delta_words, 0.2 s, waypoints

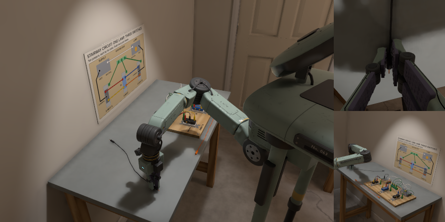R -74 796 713, 0 100 0, 70 0 71, 8. Base. Camera 823, -1 54 84, 100 2 0

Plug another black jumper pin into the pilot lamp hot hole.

R up 22 tipaway 0 close 2
